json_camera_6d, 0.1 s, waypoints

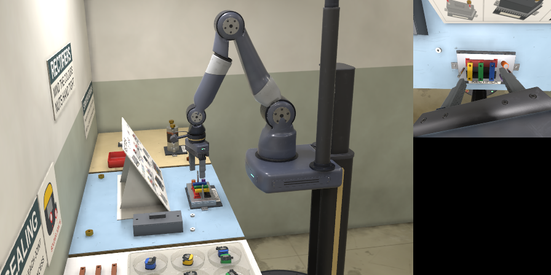R -36 128 1722, 2 95 31, -46 -27 85, 74. Base. Camera 771, -2 -95 -31
{"arm": {"position": [-0.036, 0.128, 1.722], "rotation": [-0.889, 0.155, -0.431, -0.457, -0.269, 0.848], "gripper": 0.074}, "base": [0.000, 0.000, 0.000]}

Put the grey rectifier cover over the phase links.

{"arm": {"position": [-0.056, 0.148, 1.667], "rotation": [-0.716, 0.222, -0.661, -0.698, -0.211, 0.685], "gripper": 0.076}, "base": [0.000, 0.000, 0.001]}
